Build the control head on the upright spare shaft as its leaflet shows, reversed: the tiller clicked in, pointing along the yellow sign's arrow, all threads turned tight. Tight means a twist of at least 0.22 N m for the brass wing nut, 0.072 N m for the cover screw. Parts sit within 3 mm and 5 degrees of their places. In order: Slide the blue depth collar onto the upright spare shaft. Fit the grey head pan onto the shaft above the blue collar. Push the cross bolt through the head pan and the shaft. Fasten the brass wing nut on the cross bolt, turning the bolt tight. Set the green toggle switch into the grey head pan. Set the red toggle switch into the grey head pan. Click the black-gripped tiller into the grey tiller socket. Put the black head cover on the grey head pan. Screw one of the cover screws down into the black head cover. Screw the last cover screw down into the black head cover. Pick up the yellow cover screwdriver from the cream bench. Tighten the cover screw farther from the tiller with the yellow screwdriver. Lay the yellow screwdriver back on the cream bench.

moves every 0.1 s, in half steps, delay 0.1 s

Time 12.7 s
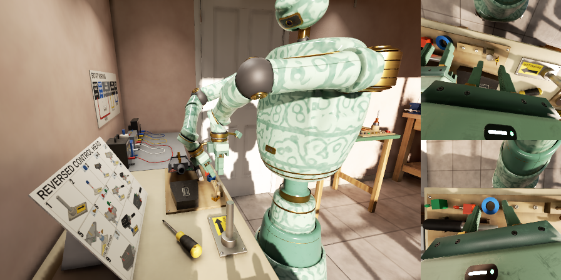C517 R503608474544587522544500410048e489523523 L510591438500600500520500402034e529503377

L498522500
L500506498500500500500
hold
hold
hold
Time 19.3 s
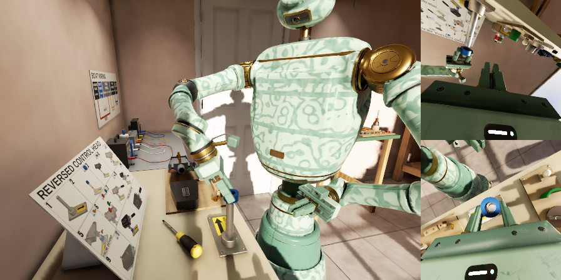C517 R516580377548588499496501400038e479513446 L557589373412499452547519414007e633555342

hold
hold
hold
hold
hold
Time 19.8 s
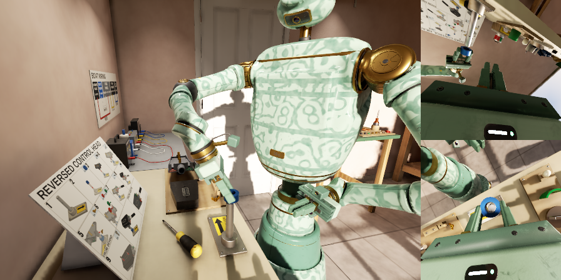C517 R516580377548588499496501400038e479513447 L557589373412499453546519414007e633555342

hold
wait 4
R498510500
R494522500500500502500
R496528500
R500528500
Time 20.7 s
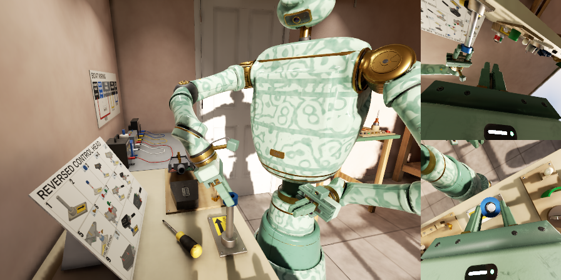C517 R515583377548588499496501400038e480514446 L557589373412499453546519414007e633555342

R500542502
R500558502
R500570500
R500574500
R502566500
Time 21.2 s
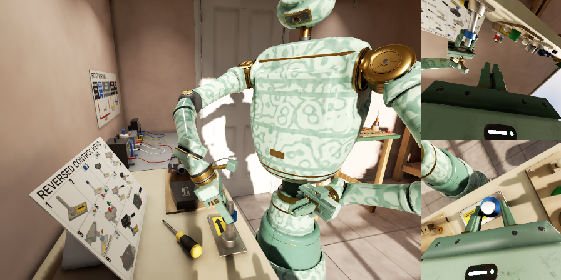C517 R515598377548588499496501400038e484523445 L557589373412499453546519414007e633555342

R500556502
R500540500
R500526500
R500512500
hold
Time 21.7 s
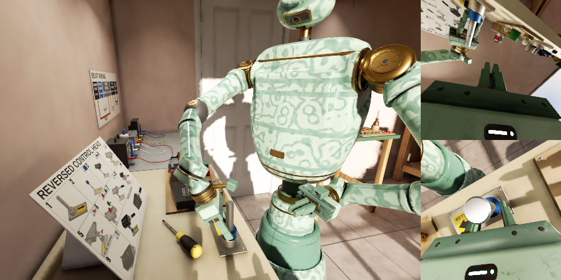C517 R515610377548588499496501400038e489531443 L557589373412499453546519414007e633555342

hold
R500500502500500500512
hold
hold
hold
R498496500
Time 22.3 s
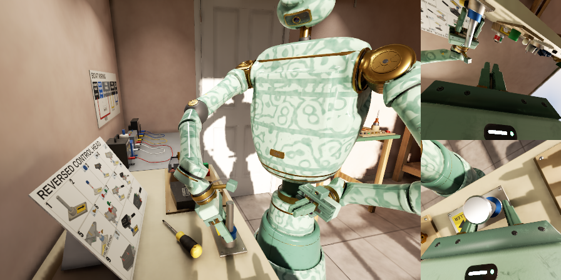C517 R515610378548588499496501400050e489531443 L557589373412499453546519414007e633555342

R484478501
R468456506
R452442523
R443440543
R444444565500500502500
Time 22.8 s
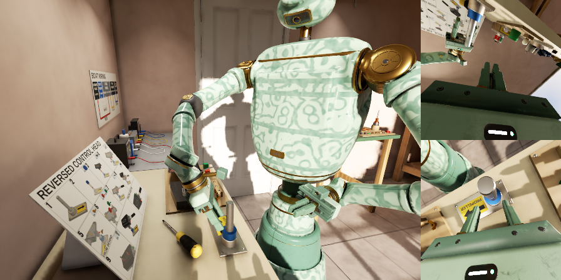C517 R507601381547588499496501400050e484526447 L557589373412499453546519414007e633555342

R447452583500498506496e443454583
R450462595501498510500
R454470601503496516496
R456474603503496518500
R457476606503496520496
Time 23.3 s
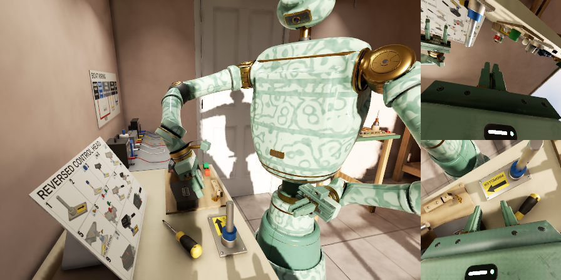C517 R493590404538592500498501400042e470515469 L557589373412499453546519414007e633555342

R459480608503496522500
R459484610503496522496
R461484608503496520500
R461484608505494520496
R461486608505494522500
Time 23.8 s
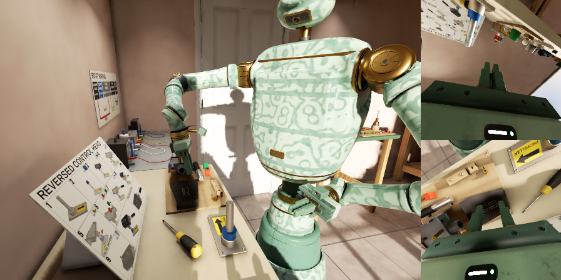C517 R482584433520598501501501400030e467506497 L557589373412499453546519414007e633555342

R461488608505496522500
R463490610505496520500
R463492612503496516500
R463496610503498512500
R465500608504498508500
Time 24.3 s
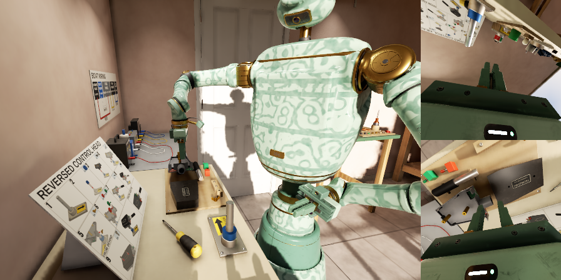C517 R472581462502600504504504400030e475502524 L557589373412499453546519414007e633555342

R470512594
R477522577
R485530547
R495532518
R500522502
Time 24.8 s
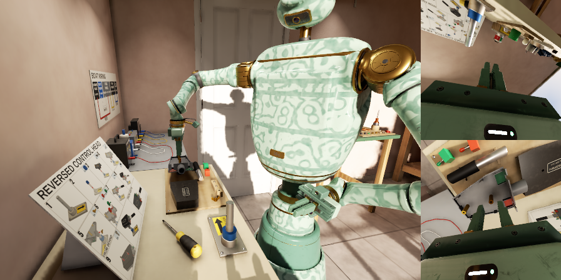C517 R466586481500600505505505400030e487501541 L557589374412499453546519414007e633555342

R500506500500500502500
hold
hold
R500516498
R500530498
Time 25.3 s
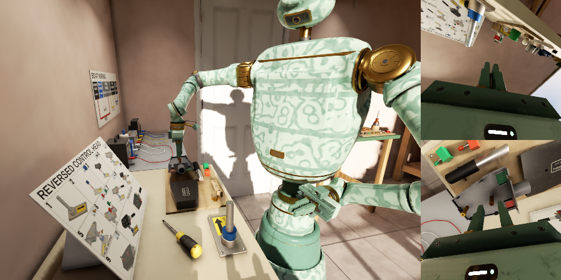C517 R466588481499600505505505400030e487501540 L557589373412499453546519414007e633555342

R500536500
R502536502
R502532502498502502500
R500524500
R500512500500500500500
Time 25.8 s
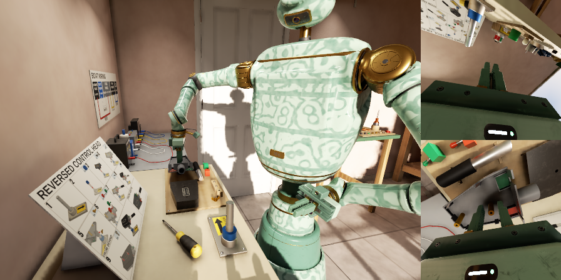C517 R466598481499600504504504400030e484504537 L557589373412499453546519414007e633555342

hold
hold
R500500500500500500470
hold
hold
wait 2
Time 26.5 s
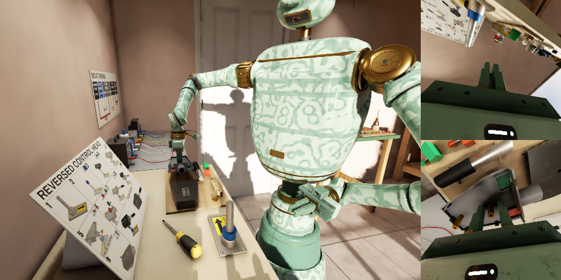C517 R466599481499600505504505400029e484504537 L557589373412499453546519414007e633555342

hold
hold
hold
R500472500
R500444500
R502430500
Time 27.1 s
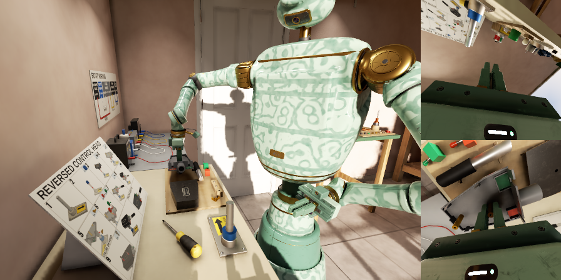C517 R466595481499600504504505400012e484504537 L557589373412499453546519414007e633555342

R502428500
R502420496
R507414486
R516414467500494500500
R527418448500482500500
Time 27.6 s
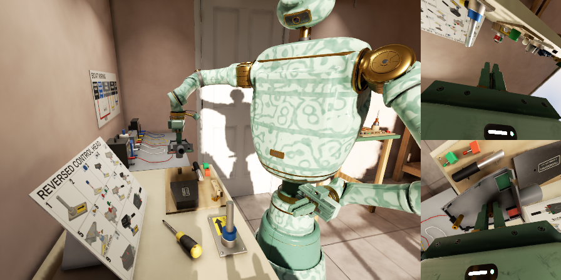C517 R467574479499600504505504400012e489500543 L557589374412499453546519414007e633555342

R536432428500458498500e459486457
R541448416500432496500
R539464420500414496500
R539476426500406496500
R536482432500404498500
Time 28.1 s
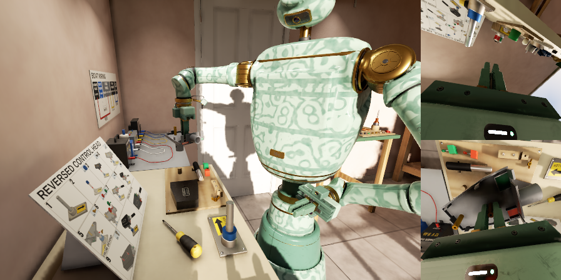C517 R477560460499600504557504418012e479496531 L557589373412499452546519414007e633555342

R536486432500404498500
R536490432498404496500
R534492432498404496500
R534494432498404498500
R534496432498404500500
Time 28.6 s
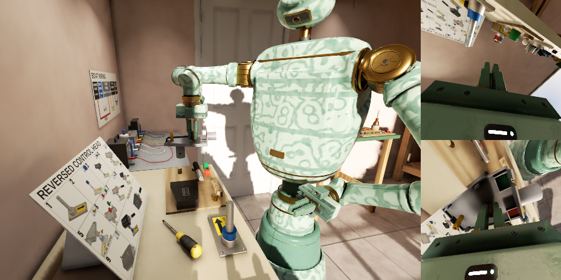C517 R486557441500600503600501495011e470496511 L557589373412499452547519414007e633555342

R534496432498404498500
R534498432500404498500
R534498432498402500500
R536498430498402500500
R538498428498404498500
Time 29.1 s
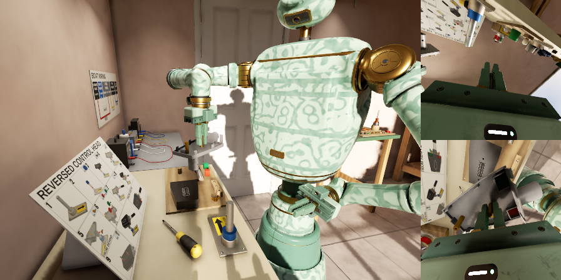C517 R495557423499600502565499576011e466500489 L557589373412499452547519414007e633555342

R539500422498406498500
R543502412496420500500
R550506405498438500500
R548510407498464500500
R543516416498486500500
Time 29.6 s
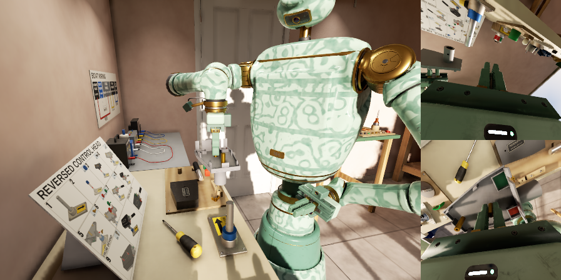C517 R507558399500600502499498600011e470506463 L557589373412499452547519414007e633555342

R527524446
R512528475
R502518494
hold
hold
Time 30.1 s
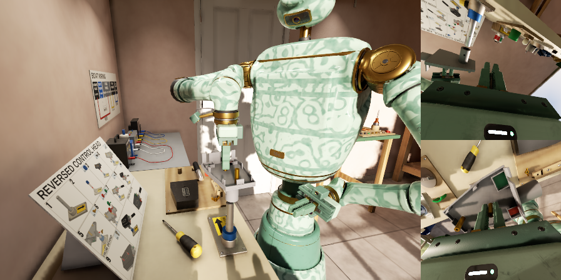C517 R512564389499600501496499600011e476511451 L557589373412499453546519414007e633555342

hold
hold
R500510500498508502500 L481502509500504500500
R500522500498516504500 L463506518500510500500
R502532500498512502500e506528502 L455508519500516500500
R500540500 L453508521500522500500e473496490
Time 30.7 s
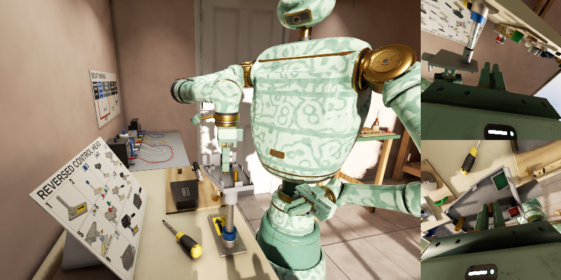C517 R512566389498600500502500600011e477512451 L553590375411499455544519412007e630556342

R500550500 L453508519500526500500
R502556502 L453506519500524500500
R502546500500500500500 L453504515500520500500
R500532502 L453504509500516498500
R500514502 L462502504500510498500
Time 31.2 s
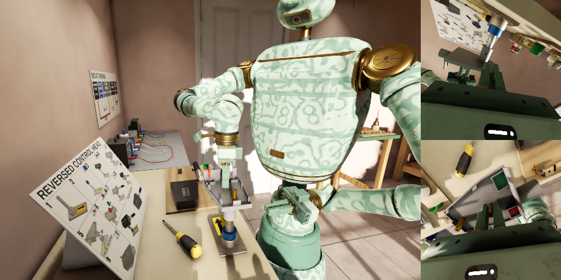C517 R512579389498600500504500600011e479522452 L540592380403498474525519405007e621554339

L474500498
L488500497
hold
hold
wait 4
L503504476494500498500
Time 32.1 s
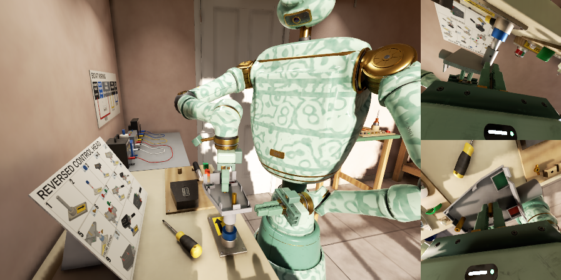C517 R512581389498600500504500600011e479523453 L534592380402499479521519404007e617553338

L505512452482500495500e501476476
L495516450453502483500e486470471
L484518463426504471500e473470476
L482518473412506465500e467472480
L483516479410508464500e463472482
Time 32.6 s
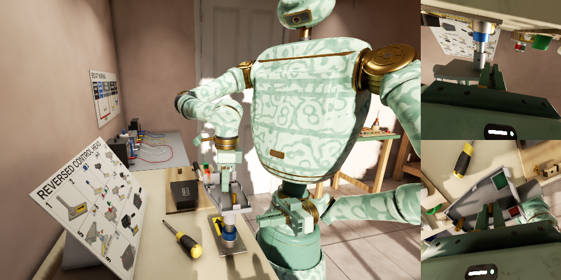C517 R512581389498600500504500600011e479523453 L533596370402504479520484403007e615548333

L485514483410510464500e475478484
L485512483410514466500e489482489
L485512483410518466500e491484489
L485512485410520466500e493486490
L485514487412522465500e493486492
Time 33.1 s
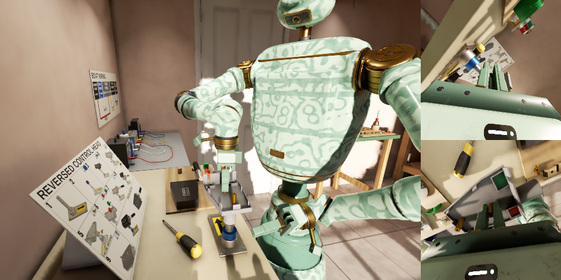C517 R512581389498600500504500600011e479523453 L528600365404518480494414449011e609542329

L485514485412524465500e490486493
L483512485412528467500e486484493
L483514487414532467500e488486493
L485514487416534467500e490488493
L485514485416536467500e484486493
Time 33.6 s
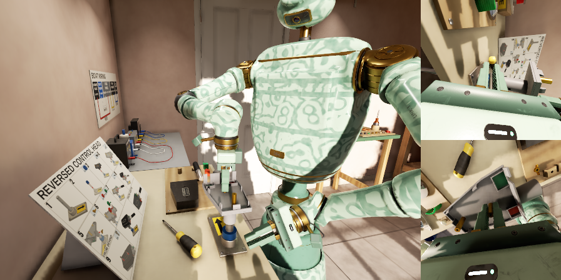C517 R512581389498600500504500600011e479523453 L524604361408533480462413531011e606538327

L483512485416538469500e480484495
L483514487416540469500e480486497
L479522483418542467500e478488501
L471526480426542469500e470490504
L465530482451528481500e465498510
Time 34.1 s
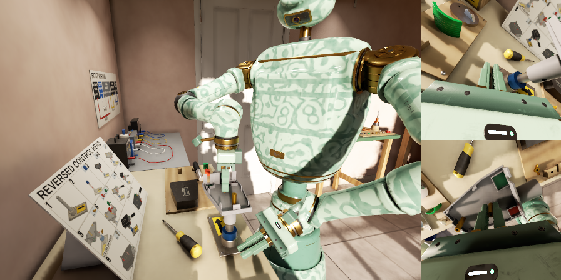C517 R512581389498600500504500600011e479523453 L519609357413546481467476591007e601534326

L465532484479512491500
L479520491
L494504498498502500525
hold
L502498500500500500500
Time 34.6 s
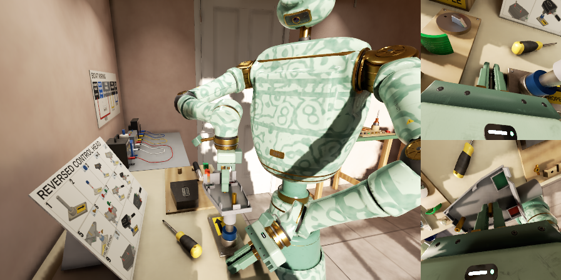C517 R512581389498600500504500600011e479523453 L512615353415549482479500598024e594535329

L500500500
hold
hold
hold
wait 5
L508480502e517496491
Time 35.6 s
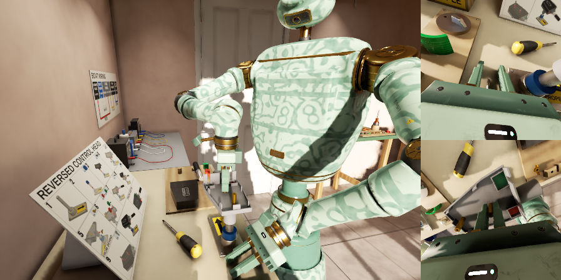C517 R512581389498600500504500600011e479523453 L512615353415550482479500598032e594535329

L520462505e535492484
L537464510500500504500
L553474513497498514500
L561484514490494535500
L565492514487490555500
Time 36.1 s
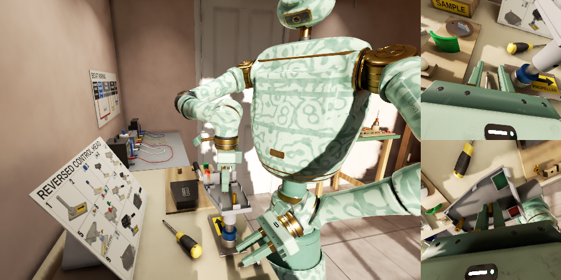C517 R512581389498600500504500600011e479523453 L521607355412543480478500597032e604535326

L559502516489492551500
L545510515492496534500
L523508509
L508504504500500506500
L502500500500500502500
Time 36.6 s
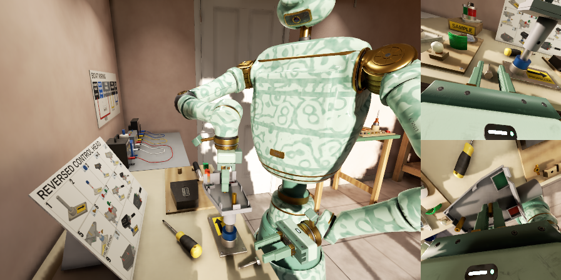C517 R512581389498600500504500600011e479523453 L532608358405513473473500596032e616549334

hold
hold
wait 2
L502516502e490506505
L502530502
L494528502
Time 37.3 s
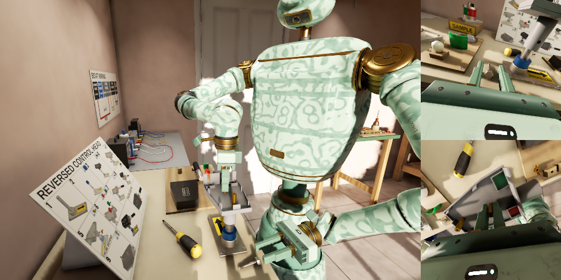C517 R512581389498600500504500600011e479523453 L532610358404512473473500596032e615549335

L488520497
L490510499
hold
hold
L502500500500500500468
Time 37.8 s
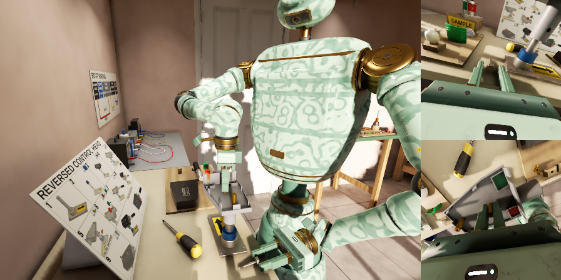C517 R512581389498600500504500600011e479523453 L530615358404512473473500596032e612552337

hold
hold
hold
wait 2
R502500500500500500519
hold
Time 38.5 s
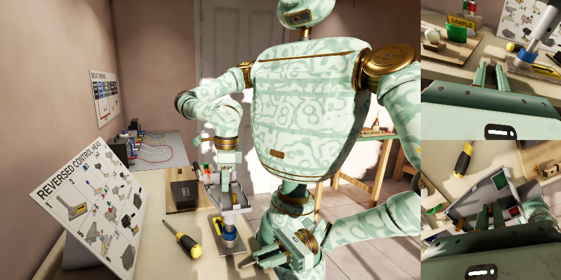C517 R512581389498600500504500600011e479523453 L530615358404512473473500596020e612552337

hold
R500500502
R500486502 L502482502
R500460500 L508456504
R496440502 L513438511512498505500
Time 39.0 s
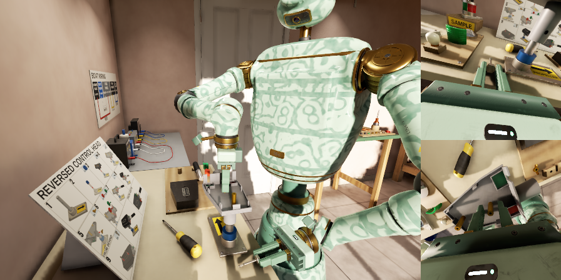C517 R512579389498600500504500600030e479523453 L531612358405513473473500596020e613551337

R489432509 L517438521535496512500
R474444524502514496500 L516450525559494522500e529492492
R455464543503536490500 L515466525577492527500e526502502
R447486553505560484497 L509478521584492529500e526510508
R455502549507580478500 L509486519586492527500e525512512
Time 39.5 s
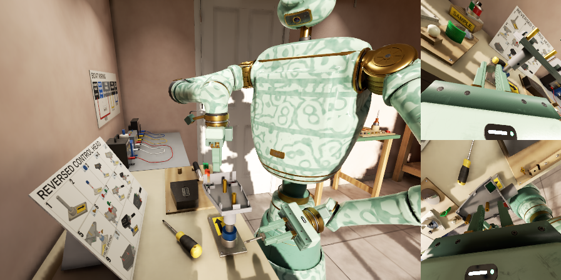C517 R505566396503600501522499598029e473512458 L535600363404510474473451583020e620548333

R467510540511588477500 L509488519588492527500e525512514
R478516537515590477500 L509488519586494527500e523512513
R484522537519590477497 L509490519586496527500e521512513
R488524537523590477500 L509492521588496527500e519512515
R492526536527588478500 L509492521588496527500e517512515
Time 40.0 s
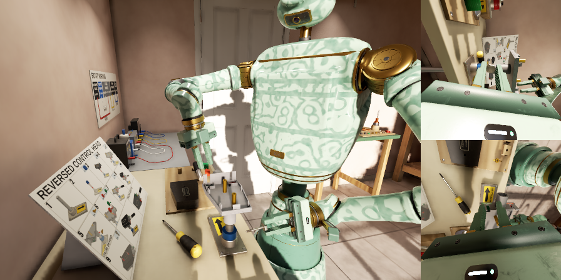C517 R498570407525597502584477549024e468511475 L537597368403505476490402518020e627551336

R496530536531586478500 L511494523588498527500e517512517
R500532534533586478496 L509494523589498525500e517512517
R504534532537584478500 L507492520587498525500e515512515
R506536532543582479500 L507492522589500525500e515512515
R508534531546580477500 L507492524589502525500e513512517
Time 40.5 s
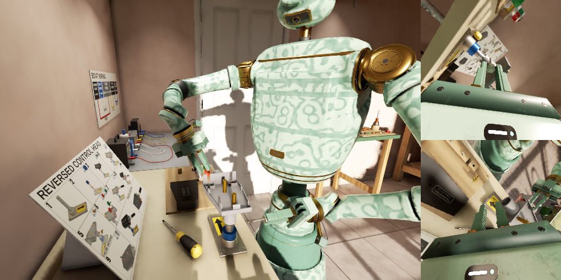C517 R497579416546589503583458464020e468513484 L539595374403501477514421440020e632554341

R510534529550578477500 L502490528577502523500e507512518
R510536529553576479500 L492490530559502518500e499514518
R512542531555572479497 L481492521537500510500e489514513
R514552535557570479500 L471496508516500503500
R518564537549556483500 L474498498
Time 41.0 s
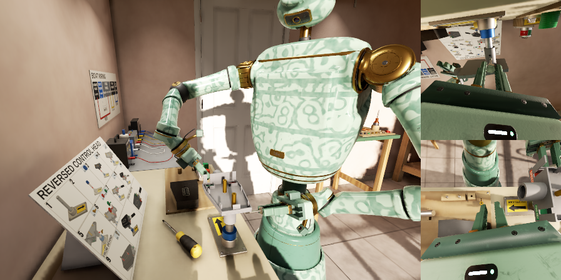C517 R500589425565576504527481406017e468515487 L537593380403497478522468408020e632558345

R522576535531534490500 L486500497
R524572526514516495500
R521552511
R512530503
R504512500
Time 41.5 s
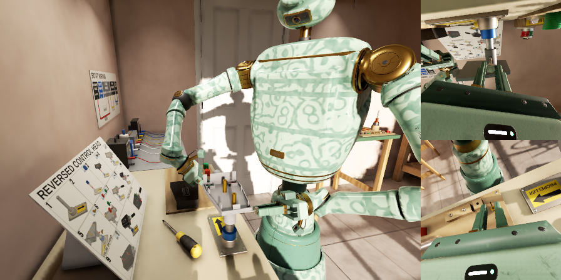C517 R506606431571570503504501400017e471525488 L534593380403498478522468408020e630558345

hold
hold
hold
hold
R508516498 L494498500
R514534499 L486498499
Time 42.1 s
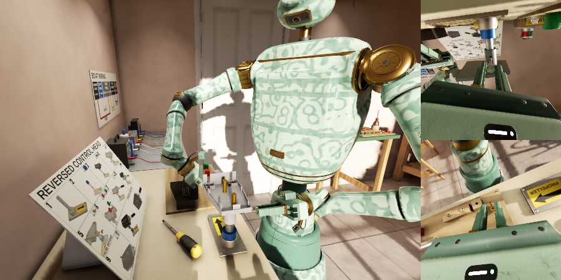C517 R506607431571571503504501400017e471525487 L534593380403498478522468408020e630558345

R516536501 L482498497
R512530501 L482498497
R508516500 L484498497
R504504500500498502483 L484500497
L484500497
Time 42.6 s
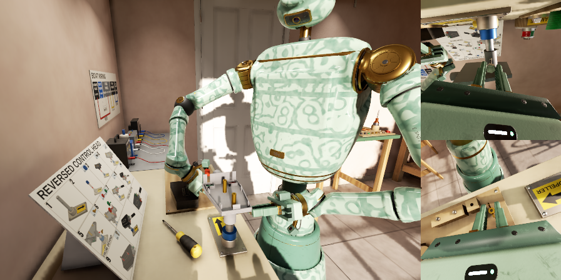C517 R509615431571571504504501400017e474530485 L529593379403498478522467408020e627559346

R500500500500500500500 L484500497
L484498495
L486498495
L492500498
hold
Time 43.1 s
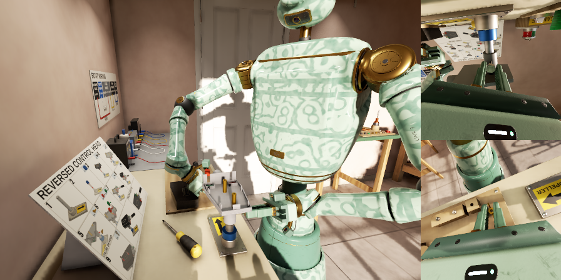C517 R509615431570571504505501400012e474530485 L525593378403498478522467408020e625559346

L500498502
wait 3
L492500498
L484500497
L482500497
L482498495
